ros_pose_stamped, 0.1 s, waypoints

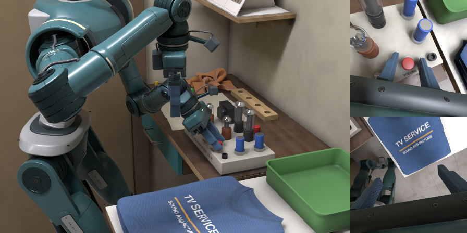R 330 -330 1119, 0 1 -100, 16 -99 -1, 110. L 424 -26 866, 64 -6 -77, -10 -99 -1, 40. Base. Camera 457 -1409 1567, -10 91 -41, 99 11 -1
right_pose: {position: {x: 0.3303, y: -0.3301, z: 1.1193}, orientation: {x: -0.997, y: -0.082, z: -0.001, w: 0.005}}
right_gripper: {position: 0.1100}
left_pose: {position: {x: 0.4241, y: -0.0260, z: 0.8656}, orientation: {x: 0.939, y: -0.050, z: 0.340, w: 0.015}}
left_gripper: {position: 0.0397}
base: {forward: 0.0000, left: 0.0000, turn_left: 0.000}

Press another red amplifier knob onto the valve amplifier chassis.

right_pose: {position: {x: 0.3303, y: -0.3301, z: 1.1189}, orientation: {x: -0.997, y: -0.082, z: -0.001, w: 0.005}}
left_pose: {position: {x: 0.4128, y: -0.0167, z: 0.9048}, orientation: {x: 0.939, y: -0.051, z: 0.341, w: 0.015}}
